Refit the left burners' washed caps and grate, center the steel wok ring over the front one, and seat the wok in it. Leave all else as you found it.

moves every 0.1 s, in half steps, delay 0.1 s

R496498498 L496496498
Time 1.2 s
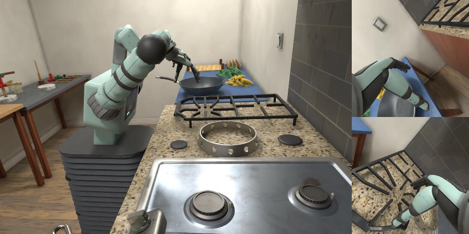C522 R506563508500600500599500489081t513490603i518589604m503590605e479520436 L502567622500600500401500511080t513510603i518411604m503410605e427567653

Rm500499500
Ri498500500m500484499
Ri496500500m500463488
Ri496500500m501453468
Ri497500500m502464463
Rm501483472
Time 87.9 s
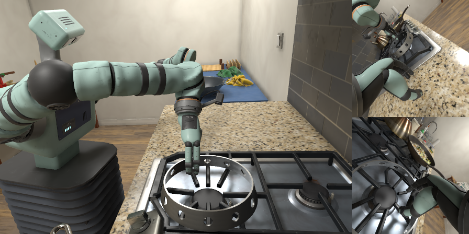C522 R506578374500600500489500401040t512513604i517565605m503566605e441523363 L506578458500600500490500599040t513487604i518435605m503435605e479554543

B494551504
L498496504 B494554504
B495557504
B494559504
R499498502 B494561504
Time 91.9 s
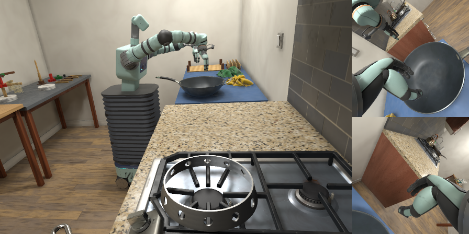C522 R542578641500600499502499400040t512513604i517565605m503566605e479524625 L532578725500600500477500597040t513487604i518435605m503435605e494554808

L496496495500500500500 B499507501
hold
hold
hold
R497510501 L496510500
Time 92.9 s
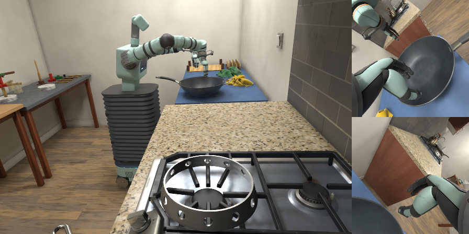C522 R542596648500600500504500400040t512513604i517565605m503566605e482532627 L529596730500600500474500597040t513487604i518435605m503435605e490561815

R495558513 L486558513500498500500
R495540509502498501500 L491540509501498498500
R495520504 L494518503
hold
L496496498
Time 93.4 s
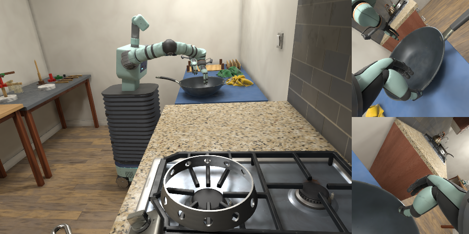C522 R541604650500600500506500400040t512513604i517565605m503566605e484538628 L528603732501600500474500596040t513487604i518435605m503435605e487566818

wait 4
R498498499
hold
hold
hold
R498504499 L498506499
R496514500 L497514501
R496524500499500497500 L497524501499498502500
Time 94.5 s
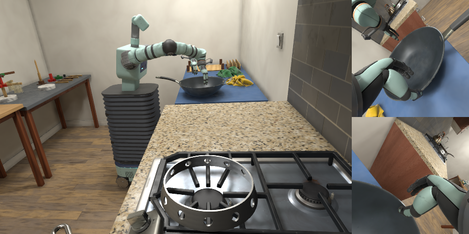C522 R541605650500600500506500400040t512513604i517565605m503566605e485539628 L528605732501600500474500596040t513487604i518435605m503435605e487567818

R496530500 L497534501
R496534500e506532501 L499536502
R496532500e506534501 L497532501
R498524499 L498524499
R498516499 L498516499
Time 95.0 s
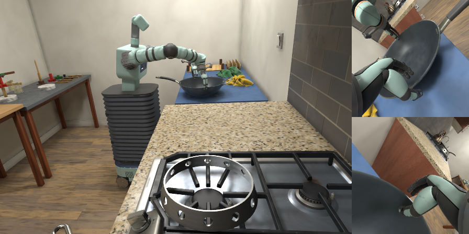C522 R541614650501600500506500400040t512513604i517565605m503566605e486546627 L528614732500600500473500596040t513487604i518435605m503435605e486573818

R496508498 L496506498
L496500500
L497498501
hold
hold
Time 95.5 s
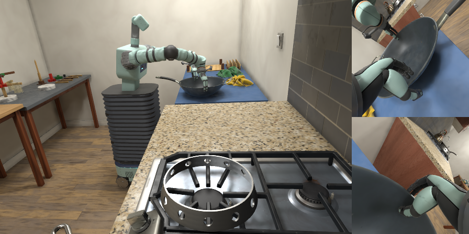C522 R541616650501600500506500400040t512513604i517565605m503566605e486547627 L528616732500600500473500596040t513487604i518435605m503435605e486573818

Rt501503500i500497500m501498500 Lt500497500i500503500m500503500
Rt501505500i500495500m501496500 Lt500495500i500505500m500505500
Ri500495500m500496500
Rt500504500i500495500m500496500 Lt500496500i500505500m500505500
Rt500504500i500495500m500496500 Lt500497500i500504500m500505500
Ri500495500m500496500 Lt500497500i500504500m500505500
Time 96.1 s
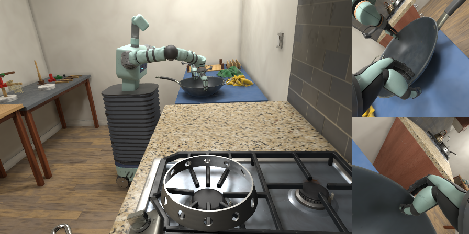C522 R541616650501600500506500400028t513519604i517559605m504561605e486547627 L528616732500600500473500596028t513482604i518441605m503441605e486573818

Rt500503500i500495500m500496500 Lt500497500i500504500m500505500
Rt500504500i500495500m500496500 Lt500497500i500504500m500505500
Ri500494500m500496500 Lt500497500i500504500m500505500
Rt500504500i500494500m500496500 Lt500497500i500504500m500505500
Rt500504500i500494500m500496500 Lt500497500i500504500m500501500
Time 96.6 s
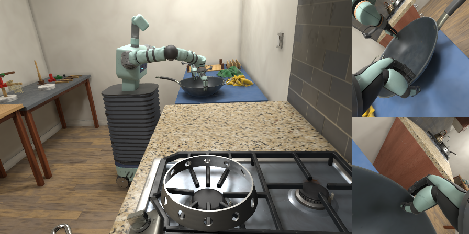C522 R541616650501600500506500400016t513523604i517550606m504555605e486547627 L528616732500600500473500596018t513478604i518447605m503448606e486573818

Rt500504500i500494500m500496500 Lt500496500i500505500
Rt500499500i500494500m500496500 Li500501500
Ri500494500m500496501 Lt500496501i500499500
R498498499m500496500
Rm500495500 Lt500496500
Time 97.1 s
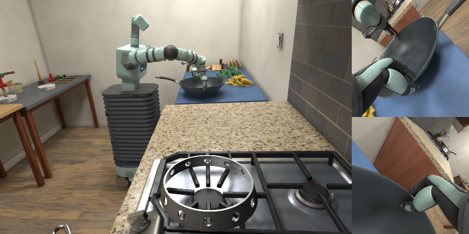C522 R541616650501600500506500400011t513523605i518544606m504549606e486547627 L528616732500600500473500596013t513473605i518447606m503448605e486573818

Rm500494500 Lt500494500
Rm500495500 Lt499494500i500501500
Rt500508499i500493498m500499499 Lt499495500
Rt502522493i498484493m500496496 Lt500494498i500505499m500503499
Rt504533485i497477487m500493494 Lt502481491i499513495m501507497
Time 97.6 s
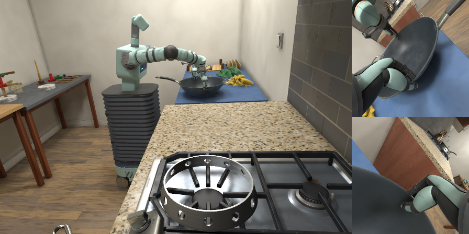C522 R541616650501600500506500400005t513525605i518541605m504543604e486547627 L528616733500600500473500596007t513468605i518448606m503448605e486573818

Rt504534483i496476486m501492495 Lt504470483i499521491m501511495
Rt504534483i495475485m501493497 Lt504469481i499522489m501513494
Ri496477486 Lt504472483
Lm500513494
hold
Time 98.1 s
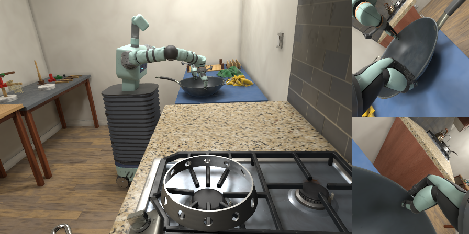C522 R541616650501600501505501400000t513527604i518540605m506540603e486547627 L528616732500600498473502596002t514465603i516451604m504449605e485574818

Li501520490
L498496499
R497492501 L498492499
R497484501 L498484499
R497464501m498493495 L498464499
R496440500 L496440500
R494414499 L494412499t502471483
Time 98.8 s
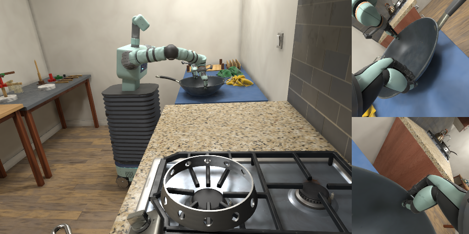C522 R541612650500600501505501400000t513527604i518540605m506540603e485542627 L528612732500600498473502596002t514465603i516451604m503450605e486570819

R494398499 L495396497
R494394499 L496394498
R496396498 L496394498
R498396499 L498392499
R497394501e489454521 L498392499
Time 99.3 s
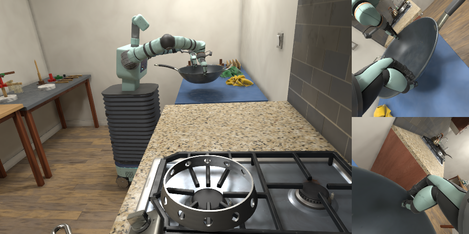C522 R541586650501600501505501400000t513527604i518540605m506540603e480525628 L528586732500600498473502596002t513465603i516451604m503449605e488556818

R496394500e488456523 L496392498
R495400497t505533483m498492495e487452529 L495394497
R494414499 L495410497
R496432500 L494430499
R497458501 L496456498
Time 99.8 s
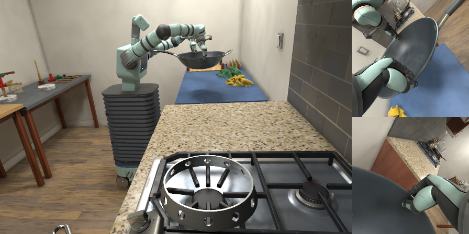C522 R541561650501600502505501400000t513527604i518540605m504540603e475513633 L528561732500600498473502596002t513465603i516451604m503450605e489544815

R497480501 L498478499
R496492498
Lt501471484
hold
hold
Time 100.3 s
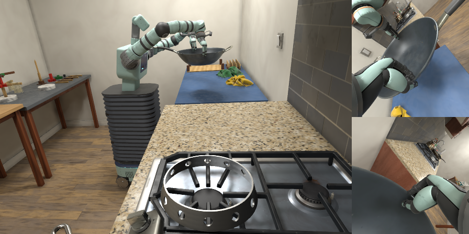C522 R541558650500600501505501400000t513527604i518540605m504540603e475512633 L528558732500600498473502596002t513466603i516451604m503450605e490543814

hold
R496494500 B500497500
B500493500
B501489500
Rt506533483i496478487 B501485500
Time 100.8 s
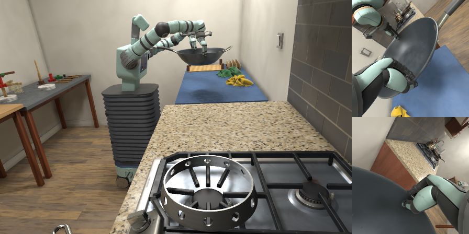C522 R541558648500600501505501400000t513527604i518540605m504540603e475512630 L528558731500600498473502596002t513466603i516452604m503450605e489543811

B501481500
B501477500
B501474501
B501471501
B501467500
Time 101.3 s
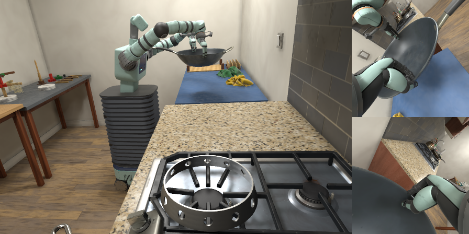C522 R540558636500600501506501400000t513527604i518540605m504540603e474512617 L527558718500600498473502596002t513466603i516452604m503450605e488543798

B502464500
B502461500
Lt501472484m501513493 B502457500
B502454501
B502451501
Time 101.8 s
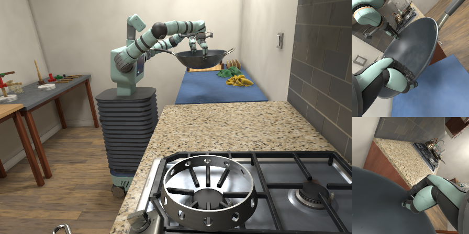C522 R538558614500600501506501400000t513527604i518540605m504540603e472512595 L525558697500600498473502596002t513466603i517452604m504450604e486543776

B502448500
B502446500
B502444501
B503441501
B503439501
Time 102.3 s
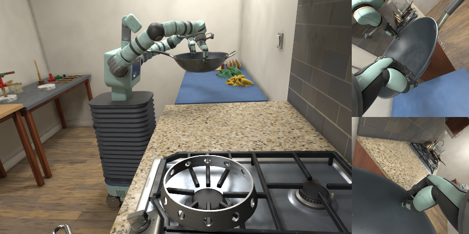C522 R536558585500600501506501400000t513527604i518540605m504540603e469512564 L522558667500600498472502596002t513466603i517452604m504450604e483543745

B503437501
B503434500
B503433500
B503431501
B503430501
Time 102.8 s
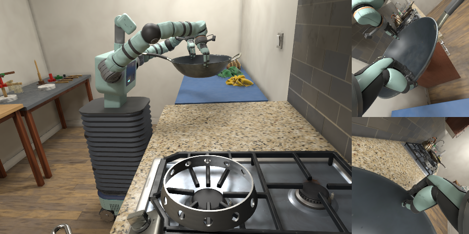C522 R533558549500600501506501400000t513527604i518540605m504540603e466512528 L519558631500600498472502596002t513466603i517452604m504450604e479543709

Ri496478487m500491494 B503429501
B503428501
B503427500
B503427500
B503426501
